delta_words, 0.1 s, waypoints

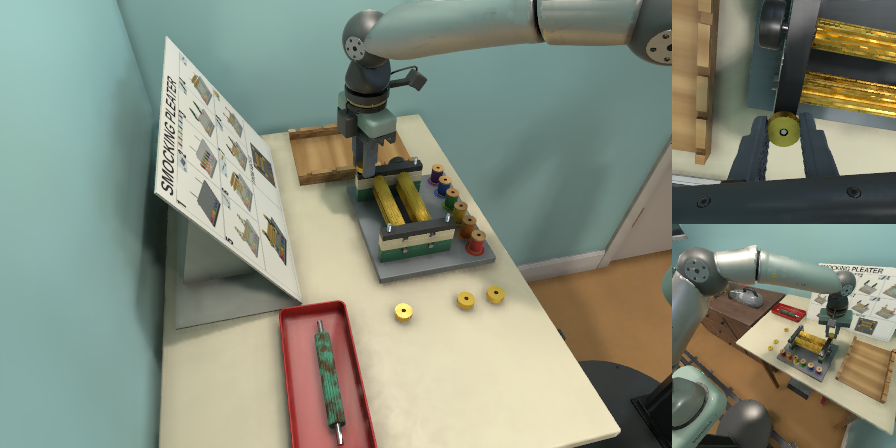R 43 515 660, 0 100 0, 46 0 -89, 24. Camera 612, -1 71 71, 100 1 0

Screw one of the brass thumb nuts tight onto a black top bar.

R right 0 cw 1 close 24
